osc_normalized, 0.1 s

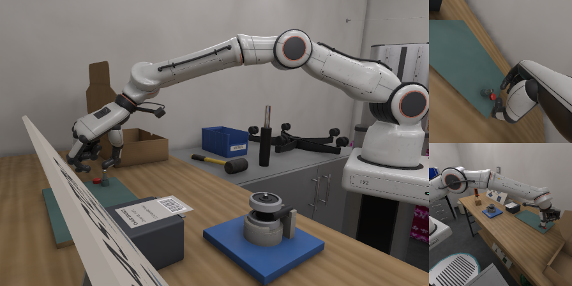R 567 -703 49, -5 -26 -96, 97 -24 2, 14, tips 24 42 155, 24 92 157, 9 62 105, -14 57 94, -30 55 85. Base. Camera 1014 -46 291, -84 -51 -21, -52 85 3

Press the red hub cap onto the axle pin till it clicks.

[0.003, -0.010, -0.040, 0.000, 0.000, 0.000, 0.85, 0.000, 0.000, 0.000, 0.001, -0.015, 0.001, 0.000, 0.000, 0.000, 0.000, 0.000, 0.000, 0.000, 0.000, 0.000, 0.000, 0.000, 0.000]
